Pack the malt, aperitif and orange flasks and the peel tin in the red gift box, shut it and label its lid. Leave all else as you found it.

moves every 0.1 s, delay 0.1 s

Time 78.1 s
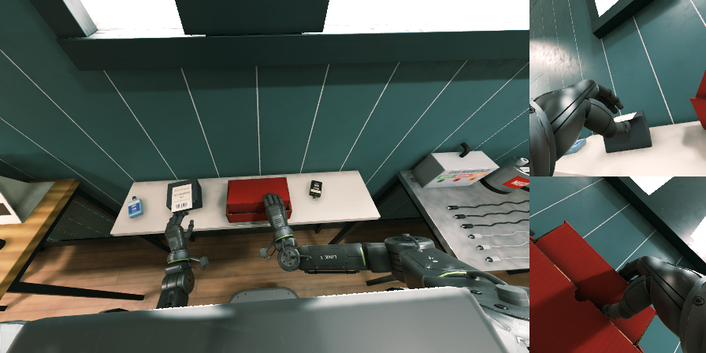C553 R506642330484553583476416548045t513510605i518568605m503567605r490563602l477564592e588609275 L433648318502546589538582457024t513479604i518442605m503442605r489442602l477440592e448617203 E496553

L484504509494495522500
L488504506496496516500
L491503504497497511500
L495501503498498507500
Rt500501500
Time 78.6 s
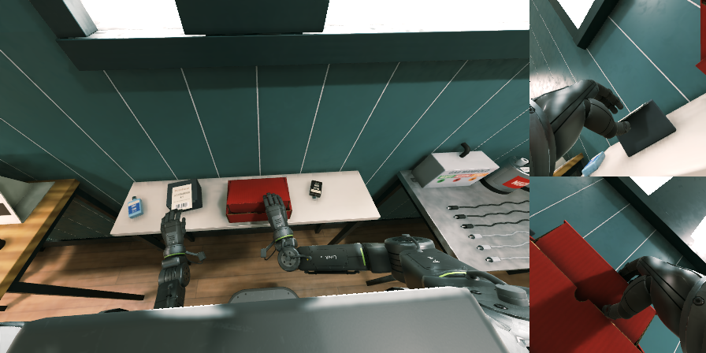C553 R506642330484553583476416549046t512510605i518568605m503567605r490563602l477564592e588609275 L426650322481550584515587452024t513479604i518442605m503442605r489442602l477440592e450619207 E496553

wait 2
L500500499
Ri500499500
R500498500494500501500e504500495 L499500504t500495500i500505500m500504500r500506500l500505500
R501493500480501503500t500501500i500499500r500500499e511498491 L496500514
R502490498469502504500t500499500i500501500m500501500r500501500l500501500e515495494 L495499521i500505500m500504500r500506500l500505500
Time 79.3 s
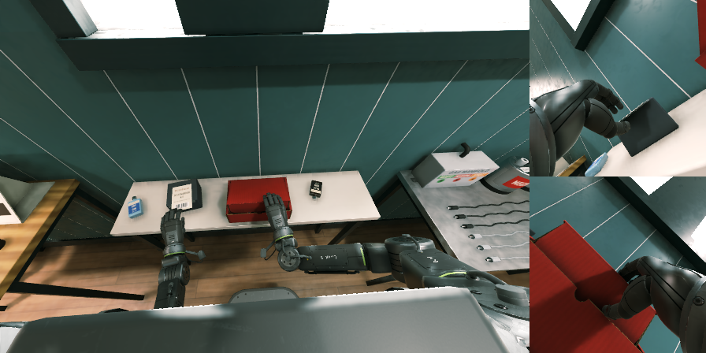C553 R506642330483554583476416550046t512509604i518569605m503567605r490563602l477564592e589609275 L425650322478550584513586451022t513478604i518443605m503443605r489443602l477441592e451619208 E496553

R501491495467502501500t500499500i500502500m500502500r500502500l500502500e513492501 L494500521t500496500i500505500m500504500r500506500l500505500
R501497492471500497500t500499500i500503500m500503500r500502500l500503500 L496499517t500496500i500505500m500504500r500506500l500505500
R500502491477499495500t500497500i500503500m500503500r500503500l500503500 Lt500496500i500505500m500504500r500506500l500505500
R500508491482499495500i500502500m500502500 L499499503t500496500i500505500m500505500r500506500l500505500
R500512492487500496500m500501500 Lt500496500i500505500m500505500l500505500
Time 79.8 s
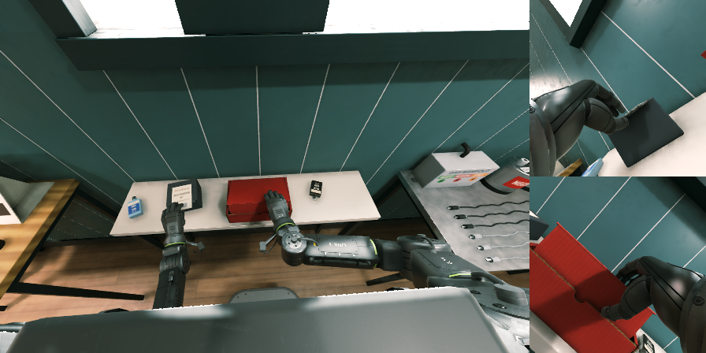C553 R507641327485582555478443579053t512507604i518573605m503571605r489568602l477567592e593606274 L423650330478550584513586451007t513471604i518452605m503450605r489453603l477450592e449622214 E496553

R500516493492500498500l500501500 Lt500496500i500505500m500505500l500505500
R500518494 Lt500495500m500505500
R500519495498500500500r500498500 L500498500t500496499i500504499m501500500r501502499l500504500
R500518496i500498500m500498500 L500495500t501485494i499509496m501502498r501504498
R500516497m501497500 L499488500t503475487i499514493m501505496r501505498
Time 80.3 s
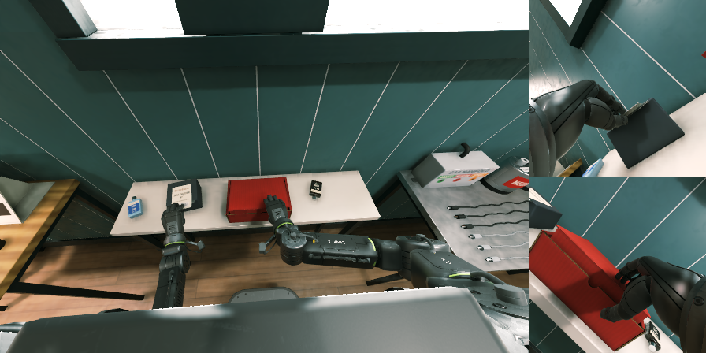C553 R507647325488589545476454585057t512505604i518574605m503574605r489569602l477569592e592607274 L423650330478550584513587451000t513468605i518456606m503455606r489457603l476457592e449622214 E496553

R500513498 L500478499t503472485i498516492m500506497
R500510498m501496500r501498500 L500466498i499517492m500506497r501505498l500501500
L500456498t503476487i499518491m500507497
Rm500496500 L500452499t503477488
L500452499t503478488
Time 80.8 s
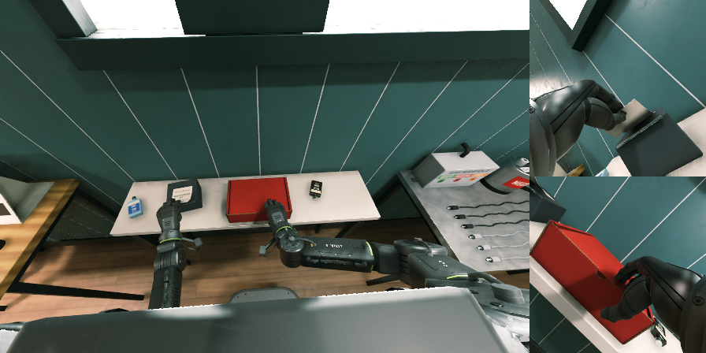C553 R507652324488589545476454585056t512505604i517573605m504574605r490568602l477569592e591608273 L423638330478551584513586451000t513463603i518456606m503455605r490462601l476459592e451621211 E496553

Rm500495500r500498500 L500461499
Rm500494500 L500475499
hold
hold
Rm500493499
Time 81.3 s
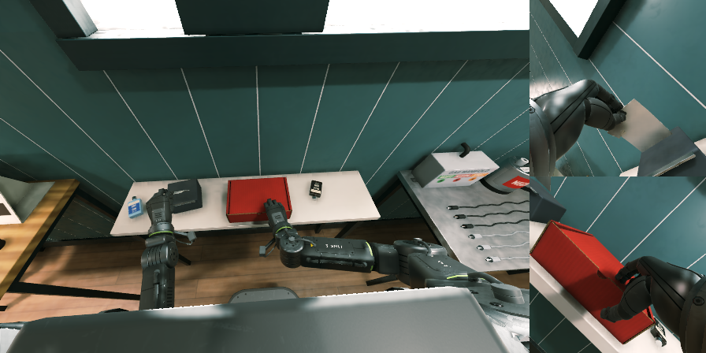C553 R507652324488589545476454585056t512505604i517573605m504574605r490568602l477569592e591608273 L423626330478550584513586451000t513463603i518456606m503455605r490462601l476459592e451620210 E496553

hold
Rm500492499r500498500
hold
Rr500498500 L500500500
hold
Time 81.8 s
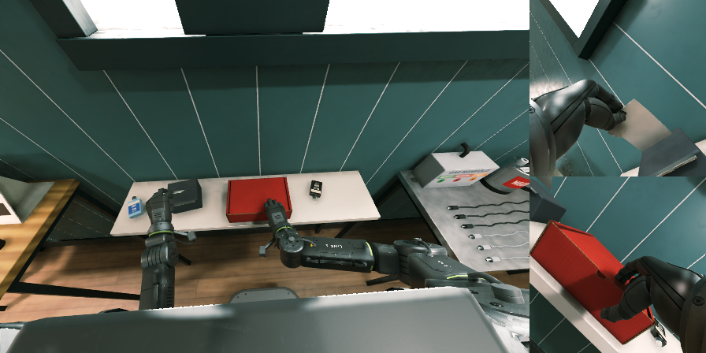C553 R507652324488589545476454585055t512505604i517573605m504573605r490568602l477569592e591608273 L423625330478550584513586451000t513463603i518456606m503455605r490462601l476459592e451620210 E496553

Rm500492500 L499500500
Lt504478489i498519491m501509495
hold
Rm500491499r500498500
hold
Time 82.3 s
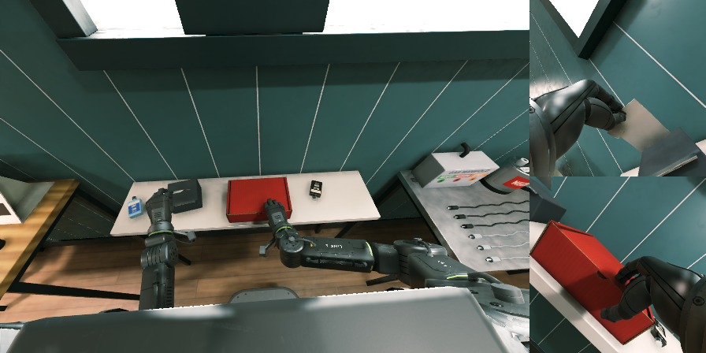C553 R507652324488589545476453585055t512505604i517572605m503573605r489567602l477569592e591608273 L423626330478550584513586451000t513463603i517456606m503455605r490462601l476459592e451620210 E496553

Lt503480490i499517492m501506497
Lt503485494i499514494m500505498r500499500
Rm500491499 Lt502489496i499512495m500504498e495500499
Lt501491497i497510496r499498501
Lt501492497e490499498
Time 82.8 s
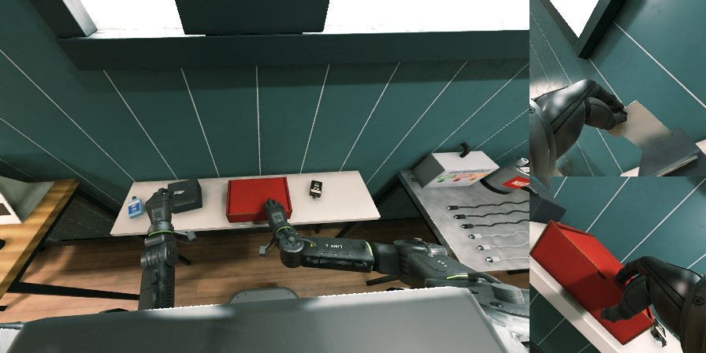C553 R507652324488588545476453585055t512505604i517572605m503573605r489567602l477569592e591608273 L423626330478550584513586451000t513465604i518457606m503455605r490461601l476459592e451620210 E496553

Rm500490499 Lt502493498i500508497
Lt502494498m500503499e486499497
Lt502494498e484498497
Rr501499500 Lt501495498i499507497m500502499e479498496
Le474496497
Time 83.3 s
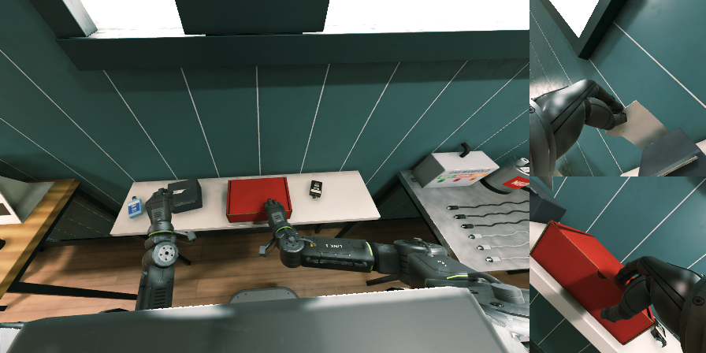C553 R507652324488588545476453585055t512505604i517572605m503572605r489567602l477569592e591608273 L423625330478550584513587452000t513466604i518457606m503456605r489460602l476459592e446620209 E496553

Le465494497
Li500506498e453491498
R501500499e500498504 L503500500e445488501
R501488499 L513500502500501500500e463492505
R501474500498500499500m500490499r499500500 L528500504500503500500t501495499e489499507
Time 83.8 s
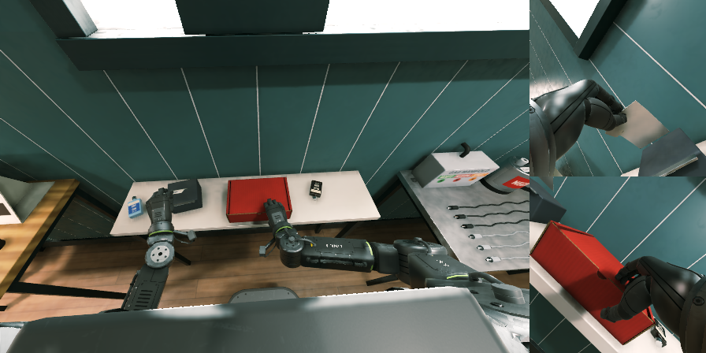C553 R507652324488589545476454585054t512505604i517572605m503571605r490567602l477569592e592608273 L424625330478550584513587452000t513466604i518457606m503456605r489460602l476459592e431617208 E496553

R505460505496498498500m500497500r499502500l500501500 L545500507500504500500e514507509
R510455511493494497500t500501500m500507501r500507500l500505500 L558499509500505500500e525511512
R517468519487489495500m500509501r500506500l500505500 L565499511500505500500e527512516
R522486526483485493500 L568499512500505500500e521511520
R525498530483481493500l500501500 L568499513500505500500e510510526
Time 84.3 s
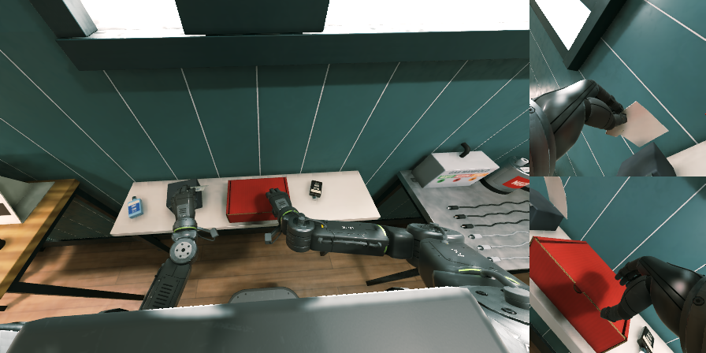C553 R510639328489593534468464587053t512506604i517572605m503571605r490572602l477574592e597601279 L444626334482550585510587451000t513466604i518457606m503456605r489460602l476459592e433619212 E496553

R525503530486478495500 L568499512500506500500e507509530
R523504525492475498500 L568499511500506500500e504508534
R520503520498473502500 L568499511500506499500e503507540
R517503517502472505500 L568499511500506499500e503506546
R516504515504471506500 L566500511500506500500e506504548
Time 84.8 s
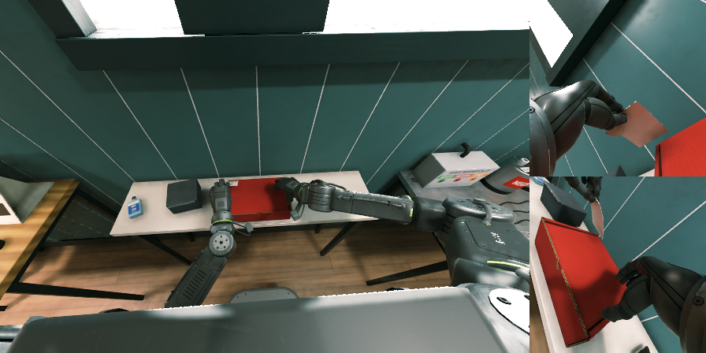C553 R519640338485598517438478575054t512506604i518572605m503572605r490573602l477575592e607583286 L473625339489550586507587451000t513466605i518457606m503456605r489460602l476459592e438623224 E496553

R515504515505471506500 L557500509500506500500e512503539
R515504516505472506500 L546500508e517502528
R514502515505476506500 L534500505500504500500
R513501513504481504500 L524499503
R510500509503486503500 L513499501
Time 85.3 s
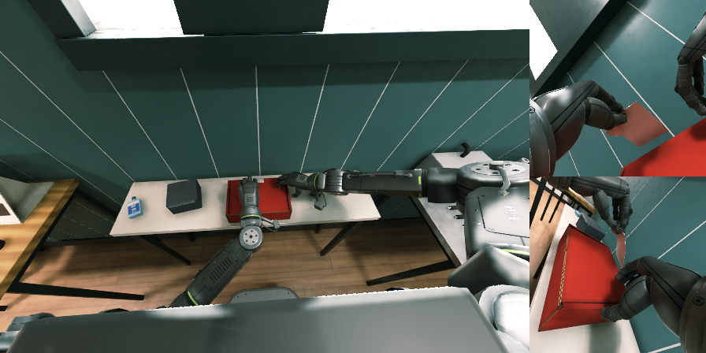C553 R525642345470594514415467541054t512506604i518572605m503572605r490573602l477575592e606562297 L494626343494550586503587450000t513466604i518457606m503456605r489460602l476459592e444625239 E496553

R507500505502490501500 L506499500
R503500502501494500500
R501500500500497500500
hold
hold
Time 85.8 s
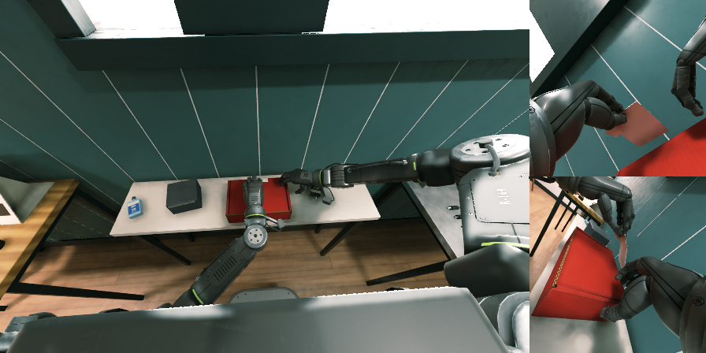C553 R527643346467594513412465533054t512506604i518572605m503572605r490573602l477575592e602557301 L496626343495550586503587450000t513466604i518457606m503456605r489460602l476459592e445625240 E496553

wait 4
R498500499 L498500498
hold
hold
hold
L499499499
hold
Ri500501500
Rt514508501i501508499m500504501r500501500
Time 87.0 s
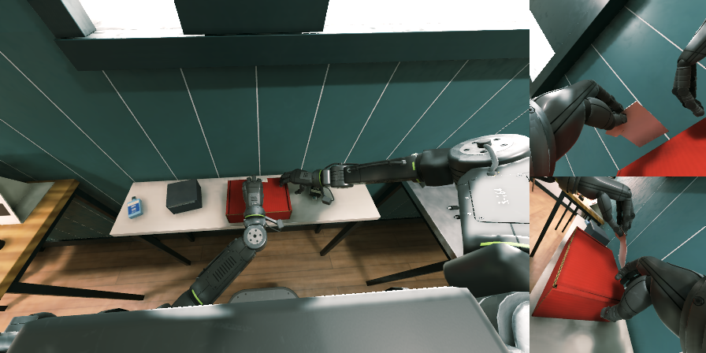C553 R527643346467594513412465533054t512506604i518572605m503572605r490573602l477575592e602558301 L496626343495550586503587450000t513466604i518457606m503456605r489460602l476459592e445625240 E496553

Rt536525495i502521496m500516501r499509500l499503499
Rt545545482i503536486m500535495r498524497l496509496
Rt531559467i503534482m500543487r497539486l492520489
Rt498560461i503522485m501533485r497535482l491525482
Rt485539474m501517488r498520487l493520484
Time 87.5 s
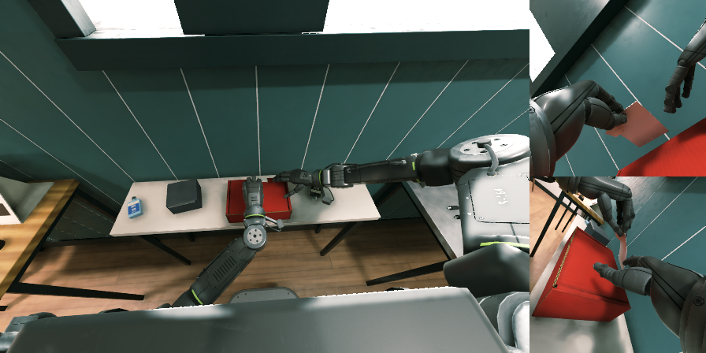C553 R527643346467594513412465533041t565559581i521612590m503614598r487606595l472588586e602558301 L496626343495550586503587450000t513466604i518457606m503456605r489460602l476459592e445625240 E496553

Rt488516490i501506493m500509492r499508493
Rt492504499m500506494r499505495
L499500499
Rt497501500m500502498l500501499 L499504499
Rt500501499 L499509498
